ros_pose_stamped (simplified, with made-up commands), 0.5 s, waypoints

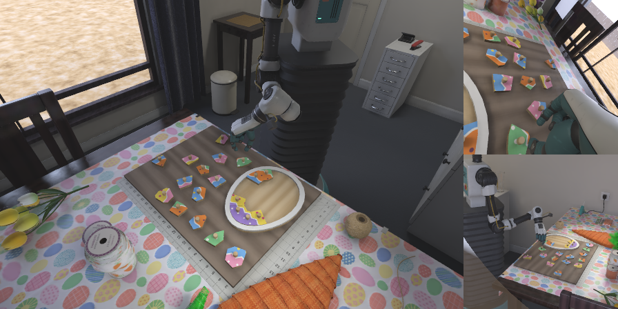R 349 -351 87, 0 -1 -100, -14 -99 1, 12, tips 15 28 124, 15 66 126, 7 44 74, -10 40 66, -22 39 59. Base. Camera 1073 -475 723, -73 9 -67, 12 99 0
pose: {position: {x: 0.3491, y: -0.3509, z: 0.0872}, orientation: {x: 0.997, y: -0.071, z: 0.000, w: 0.004}}
gripper: {position: 0.0116}
thumb: {thumb_x: 0.0154, thumb_y: 0.0284, thumb_z: 0.1243}
index: {index_x: 0.0149, index_y: 0.0660, index_z: 0.1259}
middle: {middle_x: 0.0066, middle_y: 0.0438, middle_z: 0.0744}
ring: {ring_x: -0.0099, ring_y: 0.0401, ring_z: 0.0658}
little: {little_x: -0.0216, little_y: 0.0391, little_z: 0.0594}
base: {forward: 0.0000, left: 0.0000, turn_left: 0.000}

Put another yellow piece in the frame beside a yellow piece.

pose: {position: {x: 0.2126, y: -0.4080, z: 0.0712}, orientation: {x: 1.000, y: -0.015, z: 0.003, w: -0.001}}
gripper: {position: 0.0119}
thumb: {thumb_x: 0.0153, thumb_y: 0.0285, thumb_z: 0.1243}
index: {index_x: 0.0148, index_y: 0.0658, index_z: 0.1259}
middle: {middle_x: 0.0065, middle_y: 0.0439, middle_z: 0.0745}
ring: {ring_x: -0.0099, ring_y: 0.0400, ring_z: 0.0654}
little: {little_x: -0.0218, little_y: 0.0392, little_z: 0.0591}
base: {forward: 0.0001, left: 0.0000, turn_left: 0.000}
